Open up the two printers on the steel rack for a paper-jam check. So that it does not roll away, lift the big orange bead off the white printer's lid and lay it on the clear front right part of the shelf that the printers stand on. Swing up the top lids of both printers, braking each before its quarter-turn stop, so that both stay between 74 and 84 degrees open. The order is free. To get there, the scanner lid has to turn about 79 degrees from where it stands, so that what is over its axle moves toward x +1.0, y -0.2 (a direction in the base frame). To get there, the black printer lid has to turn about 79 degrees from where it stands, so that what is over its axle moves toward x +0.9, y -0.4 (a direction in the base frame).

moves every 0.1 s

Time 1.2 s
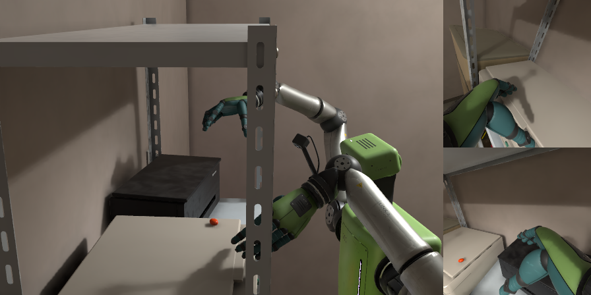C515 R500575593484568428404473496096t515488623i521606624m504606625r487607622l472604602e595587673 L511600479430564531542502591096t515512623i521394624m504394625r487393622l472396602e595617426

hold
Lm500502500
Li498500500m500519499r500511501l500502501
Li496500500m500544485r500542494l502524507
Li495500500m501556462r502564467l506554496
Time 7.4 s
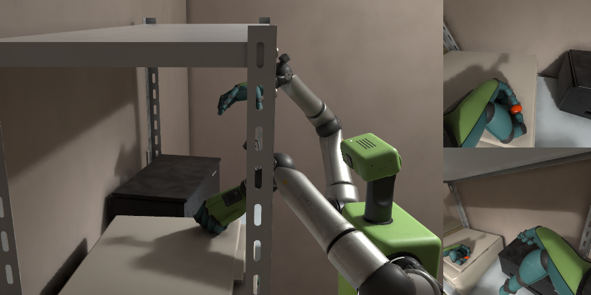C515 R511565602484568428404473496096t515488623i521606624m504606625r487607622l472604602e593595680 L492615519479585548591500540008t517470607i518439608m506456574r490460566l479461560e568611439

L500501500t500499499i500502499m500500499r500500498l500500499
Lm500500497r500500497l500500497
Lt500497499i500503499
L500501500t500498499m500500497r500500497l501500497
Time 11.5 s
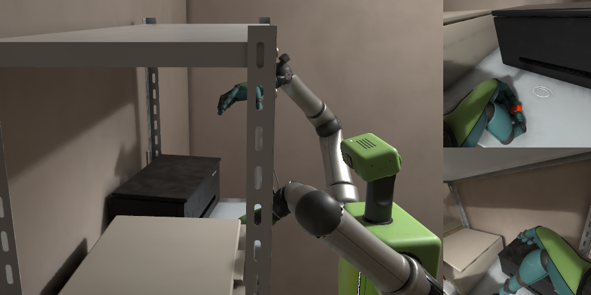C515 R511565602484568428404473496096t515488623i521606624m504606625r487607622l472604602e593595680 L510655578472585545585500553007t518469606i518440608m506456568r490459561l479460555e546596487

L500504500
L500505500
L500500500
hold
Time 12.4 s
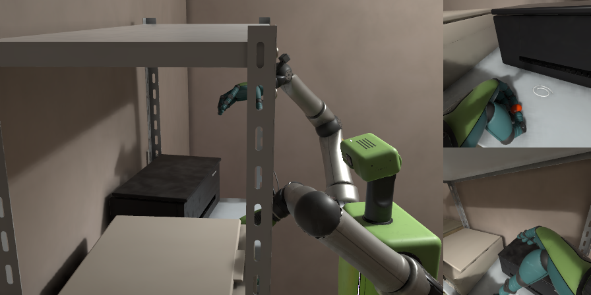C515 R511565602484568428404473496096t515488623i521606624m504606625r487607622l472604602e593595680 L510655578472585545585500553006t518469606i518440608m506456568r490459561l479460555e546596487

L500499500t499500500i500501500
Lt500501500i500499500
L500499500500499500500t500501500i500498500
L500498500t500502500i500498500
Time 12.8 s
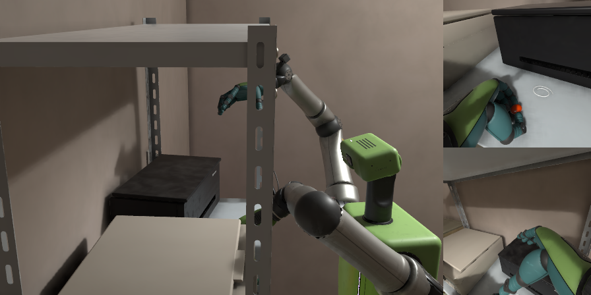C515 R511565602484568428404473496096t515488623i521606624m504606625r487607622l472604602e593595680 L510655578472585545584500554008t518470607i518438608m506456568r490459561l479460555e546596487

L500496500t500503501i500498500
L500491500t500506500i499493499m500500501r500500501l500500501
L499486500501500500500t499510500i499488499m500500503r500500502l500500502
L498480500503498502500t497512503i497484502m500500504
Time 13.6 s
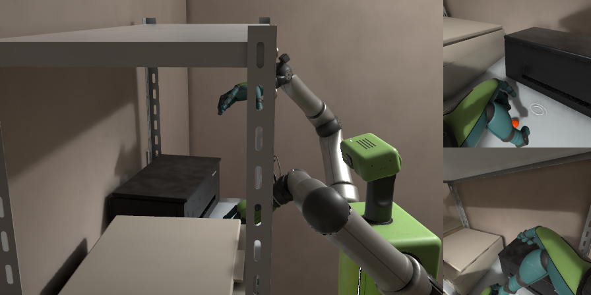C515 R511565602484568428404473496096t515488623i521606624m504606625r487607622l472604602e593595680 L507640578460575552580501560049t515496622i515408624m506457574r490459565l478460558e550592485

L491476499512492510500t501516501i501489501r500500501
L490477500512492510500t500509499i501491499
L490477500512492510500l501501501
L488478501511493510500
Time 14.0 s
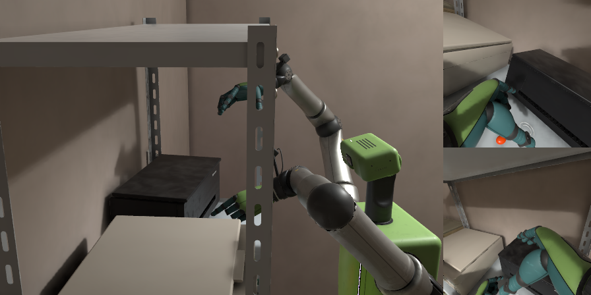C515 R511565602484568428404473496096t515488623i521606624m504606625r487607622l472604602e593595680 L502629578443558558572501570071t516512623i515397625m506456574r490459566l478460559e552590485

L486481501509494509500
L484486502507495506500e493505505
L485491503505496504500e488510505
L490496502
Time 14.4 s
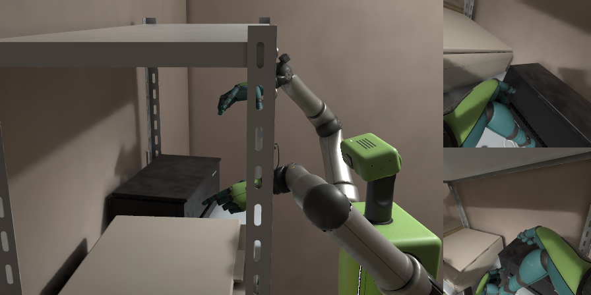C515 R511565602484568428404473496096t515488623i521606624m504606625r487607622l472604602e593595680 L495621579433545559566499575071t516512623i515396624m506456574r490459566l479461559e550592487

hold
hold
hold
hold
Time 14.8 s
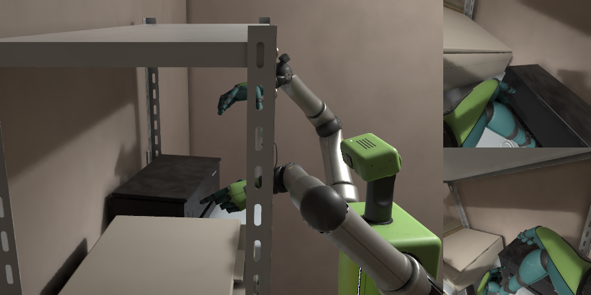C515 R511565602484568428404473496096t515488623i521606624m504606625r487607622l472604602e593595680 L494621579432544559566499575071t516512623i515396624m506456574r490459566l479461559e549593487

L499500502e496504501
L497500503e492508502
L496500504e491509502
L497499504e493507502
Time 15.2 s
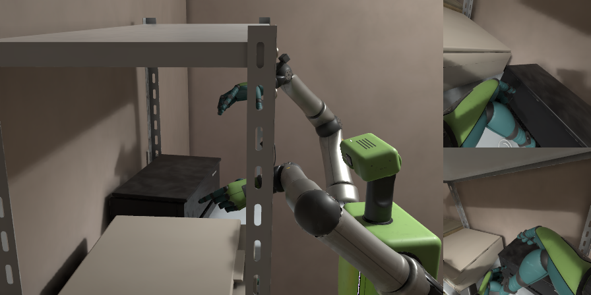C515 R511565602484568428404473496096t515488623i521606624m504606625r487607622l472604602e593595680 L493621581433544559566499575071t516512623i515396624m506456574r490459566l479461559e546595488

L496500502
L495500501
L495500501
L495500502
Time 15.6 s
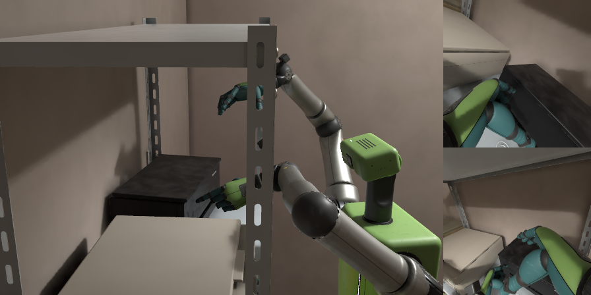C515 R511565602484568428404473496096t515488623i521606624m504606625r487607622l472604602e593595680 L491621581433544559566499575071t516512623i515396624m506456574r490459566l479461559e545597488

L495500502
L495501501
L495501501
L495500501
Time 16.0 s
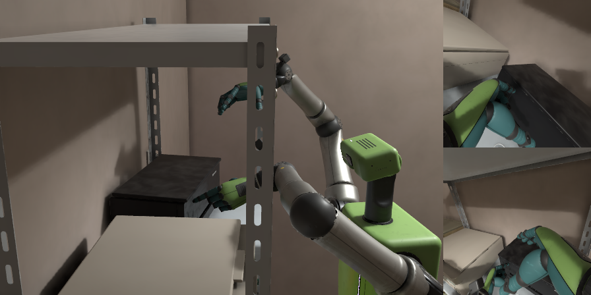C515 R511565602484568428404473496096t515488623i521606624m504606625r487607622l472604602e593595680 L489621582432544559566500576071t516512623i515396624m506456574r490459566l479461559e544598489

L500500500
Li501497499
hold
hold
Li500498499
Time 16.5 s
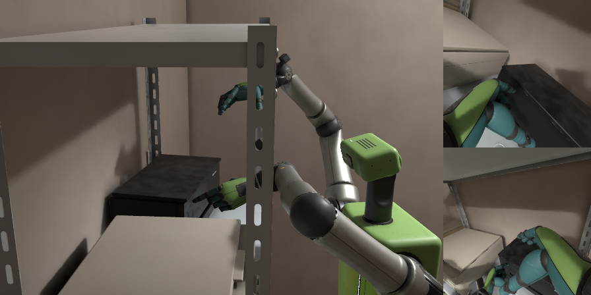C515 R511565602484568428404473496096t515488623i521606624m504606625r487607622l472604602e593595680 L489621582432544559566500576071t516512623i515396624m506456574r490459566l479461559e544598489

hold
hold
L499500501
L498499502
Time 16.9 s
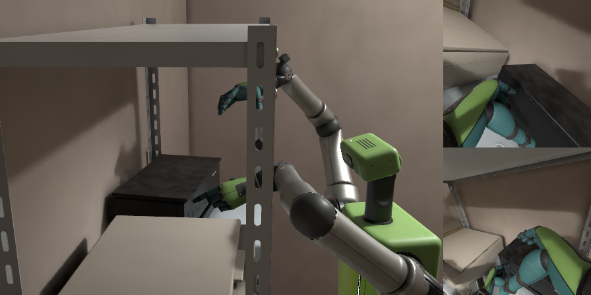C515 R511565602484568428404473496096t515488623i521606624m504606625r487607622l472604602e593595680 L489621582432544559566499576070t516512623i515398625m506456574r490459566l479461559e544598489

L497499502
L500500500i501495499
hold
Li501495498
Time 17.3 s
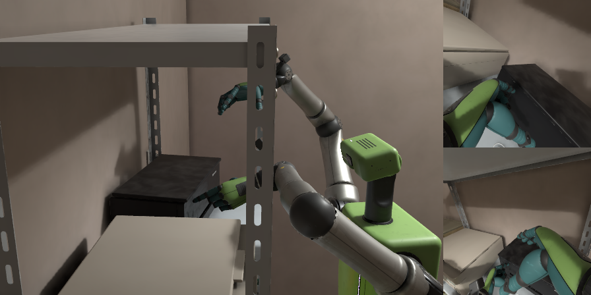C515 R511565602484568428404473496096t515488623i521606624m504606625r487607622l472604602e593595680 L489621582432544559565500576071t516512623i515396624m506456574r490459566l479461559e544598490

Li501495498
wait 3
Li502496499
hold
hold
L499495500i502495498
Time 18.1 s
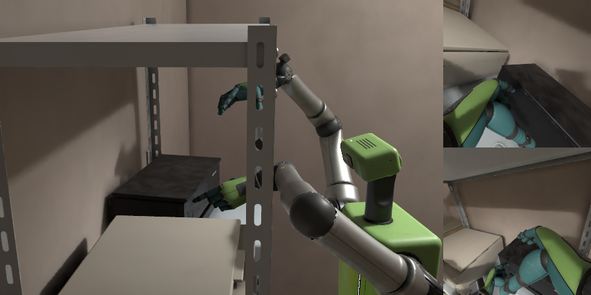C515 R511565602484568428404473496096t515488623i521606624m504606625r487607622l472604602e593595680 L489621582433544559566499576072t515512623i515395624m506456574r490459566l479461559e544598490

L499490500500501501500
L499488500i502497499
L499488500i502500500
L498487501i502502501
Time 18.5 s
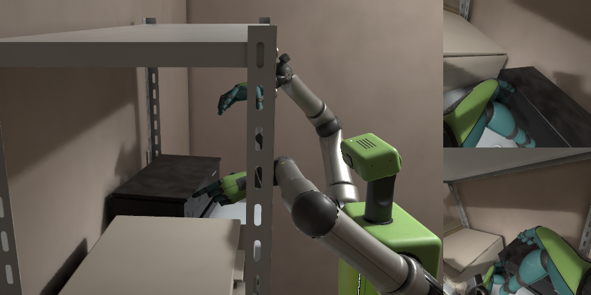C515 R511565602484568428404473496096t515488623i521606624m504606625r487607622l472604602e593595680 L489616582433544559566499575073t515512623i514393622m506456574r490459566l479461559e545597489

L497485501i503504502
L496484501i504505502
L495483502500501502500i504506502
L493480503501501502500i504506502e505494502
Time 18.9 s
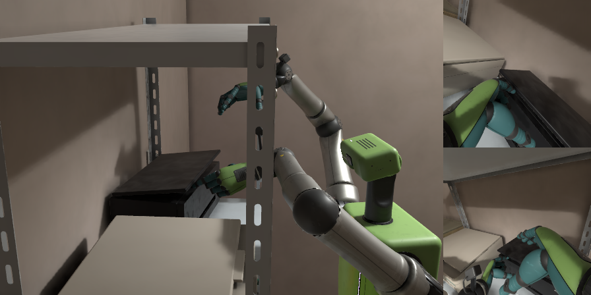C515 R511565602484568428404473496096t515488623i521606624m504606625r487607622l472604602e593595680 L487610583432543560566500575070t515512623i515399624m506456574r490459566l479461559e546596489

L492476503501501502500i503505502
L490470502501500502500i503505502
L487467503501500502500i502505502
L485467504502501503500i502504501
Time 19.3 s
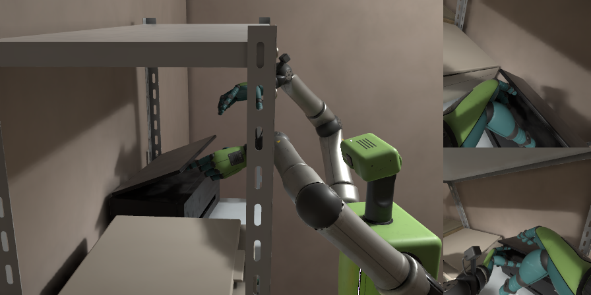C515 R511565602484568428404473496096t515488623i521606624m504606625r487607622l472604602e593595680 L482596583431540560565500576067t516512623i516403626m506456574r490459566l479461559e548593492

L484466505502501503500e504495509
L481467505502501503500i501501500e504495512
L479468506502501503500e501497514
L477471506502500503500i501499500
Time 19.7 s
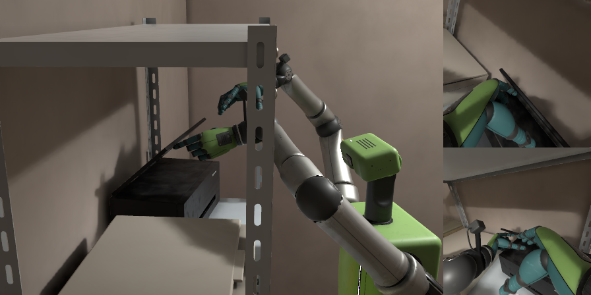C515 R511565602484568428404473496096t515488623i521606624m504606625r487607622l472604602e593595680 L474582586430536562566499575067t516512623i516405626m506456574r490459566l479461559e548592497

L475473505502500503500i501499500
L472475506502500503500
L471477506502500503500
L470480507502500503500i500498500
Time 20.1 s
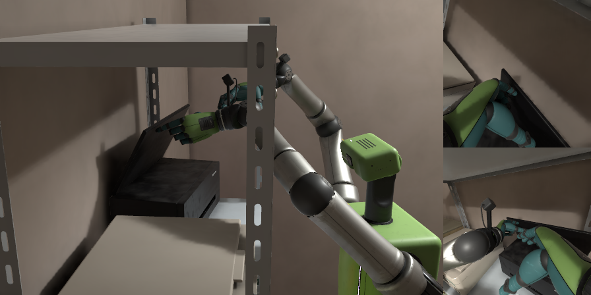C515 R511565602484568428404473496096t515488623i521606624m504606625r487607622l472604602e593595680 L462571589429532563566499575067t516512623i516405626m506456574r490459566l479461559e547593507

L470484507502500503500i500497499
L473489506501500503500
L478492504501500503500i501497499
L486495503
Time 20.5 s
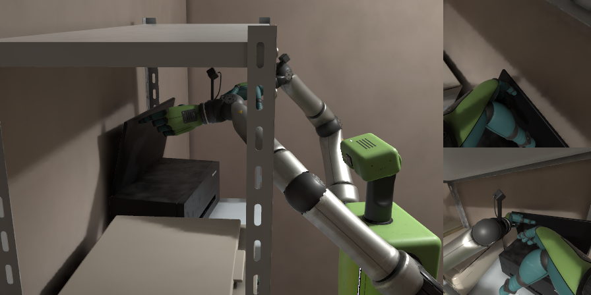C515 R511565602484568428404473496096t515488623i521606624m504606625r487607622l472604602e593595680 L451566591428528564566500575067t516512623i516403626m506456574r490459566l479461559e545596519

L492497502501500501500
L496499501i500498500
Li500499500
hold
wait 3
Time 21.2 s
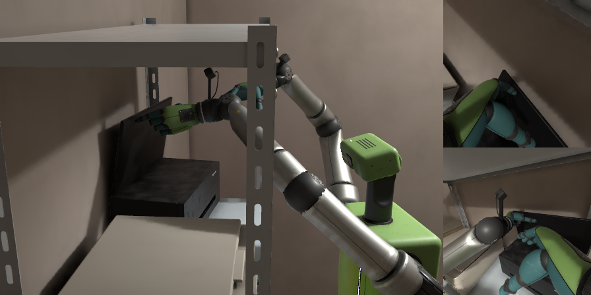C515 R511565602484568428404473496096t515488623i521606624m504606625r487607622l472604602e593595680 L449566592428527564566500575068t516512623i515402626m506456574r490459566l479461559e545597521

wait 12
Li499499500
hold
hold
Li500497499
Li500494498
Li501493498
Li501493498
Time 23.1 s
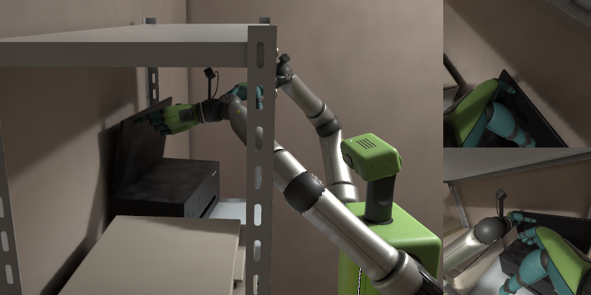C515 R511565602484568428404473496096t515488623i521606624m504606625r487607622l472604602e593595680 L450566592428527564566500575071t516512623i515396624m506456574r490459566l479461559e545597521

hold
Li501497499
hold
L505500499e503495494
L512501497
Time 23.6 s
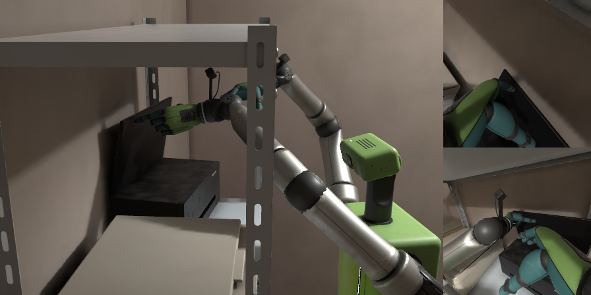C515 R511565602484568428404473496096t515488623i521606624m504606625r487607622l472604602e593595680 L451566591428527564566500575073t516512623i516393623m506456574r490459566l479461559e546596520

L522503494i500501500
L531505491499500499500
L536507484
L536510478498500499500e509490457
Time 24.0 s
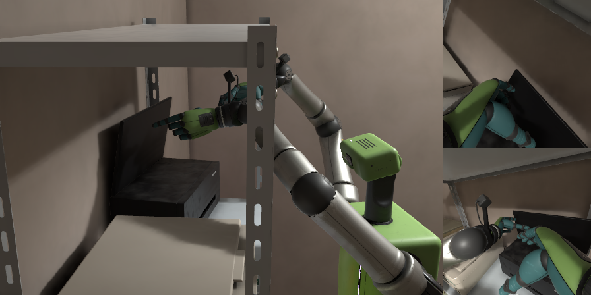C515 R511565602484568428404473496096t515488623i521606624m504606625r487607622l472604602e593595680 L465569586428528563566501575072t516512623i516394623m506456574r490459566l479461559e547592506

L534513471498501498500e511492454
L531514466498501498500
L529515462497500498500
L527515461497500498500
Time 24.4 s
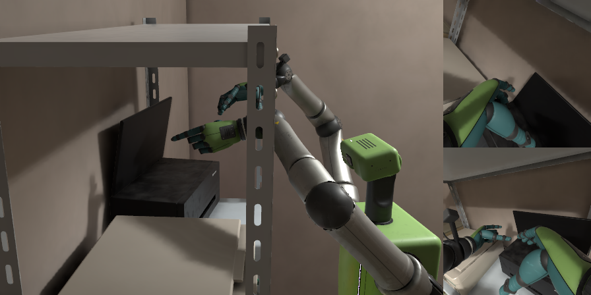C515 R511565602484568428404473496096t515488623i521606624m504606625r487607622l472604602e593595680 L478575570428532562566502575072t516512623i516394623m506456574r490459566l479461559e552591486

L527516460497500498500e515504455
L527517460497500498500e518505456
L527516460497500498500e518508458
L527515461497501497500e518510459
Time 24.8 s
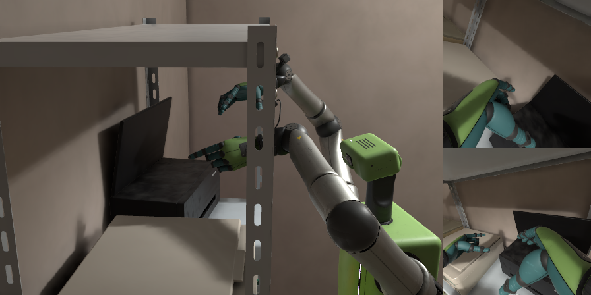C515 R511565602484568428404473496096t515488623i521606624m504606625r487607622l472604602e593595680 L491582553429535561566504575072t516512623i516394623m506456574r490459566l479461559e559593466

L528515460497500497500e520512460
L528515461497500498500e522514462
L527516461497500498500e524516462
L526516461497500498500e525518464
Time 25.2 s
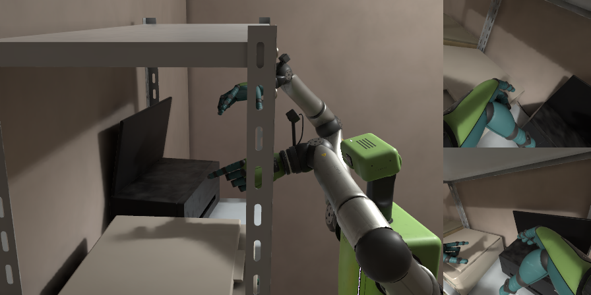C515 R511565602484568428404473496096t515488623i521606624m504606625r487607622l472604602e593595680 L503590535430540559566505575072t516512623i516394623m506456574r490459566l479461559e568599449

L527516460497500498500e527521464
L527515460497500498500e529523466
L527515461497500498500e530525468
L527515461498500498500e532528470
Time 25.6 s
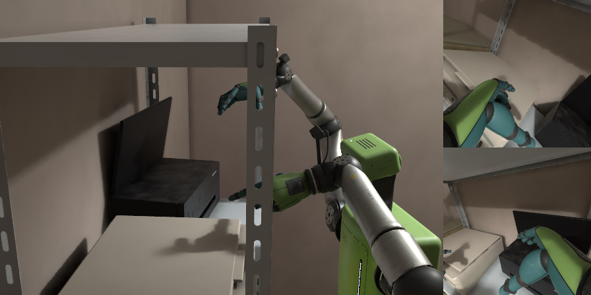C515 R511565602484568428404473496096t515488623i521606624m504606625r487607622l472604602e593595680 L515597517431544558566507574072t516512623i516394623m506456574r490459566l479461559e581610433

L526516461498500498500e534531472
L525516461497500498500e535533475
L521517461497500498500e535536478
L517519461497500498500e535538481
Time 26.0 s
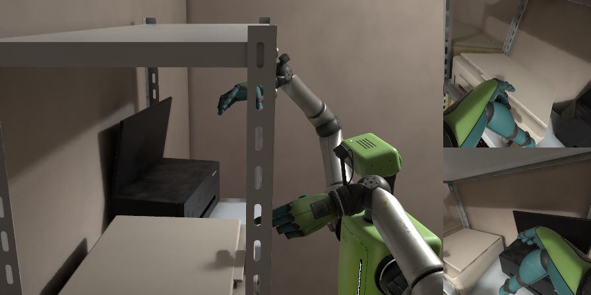C515 R511565602484568428404473496096t515488623i521606624m504606625r487607622l472604602e593595680 L525604500432547556567508574072t516512623i516394623m506456574r490459566l479461559e597625422

L510521463
L504521465498500499500
L500519471
L498514478499500499500
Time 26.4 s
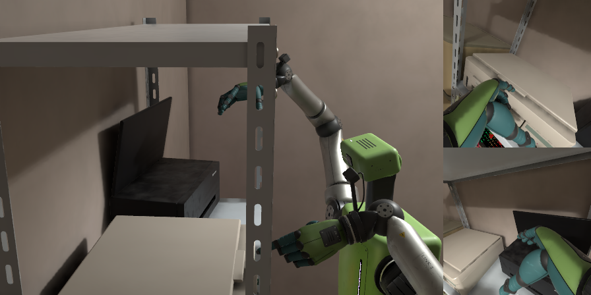C515 R511565602484568428404473496096t515488623i521606624m504606625r487607622l472604602e593595680 L527613486433549555567509574072t516512623i516394623m506456574r490459566l479461559e610640417

L498508487499500499500
hold
L500501500
hold
